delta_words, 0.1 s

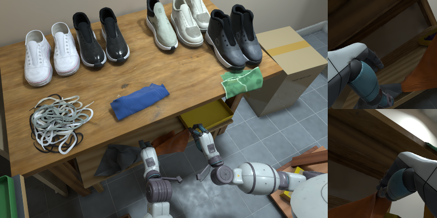R 156 972 530, -42 41 81, -3 -90 44, 0, tips 19 49 154, 30 60 154, 5 62 154. L -62 1024 418, -17 87 46, 32 49 -81, 82, tips 22 -6 154, 29 -108 155, 6 -109 155. Base. Camera 1495, 1 83 56, 100 -1 0

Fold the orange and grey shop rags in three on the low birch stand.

R right 0 tipaway 0t504518493i500490496m501496498 L left 13 down 15 near 7 tipnear 1 close 18t500486500i500509500m500505499 B500500500
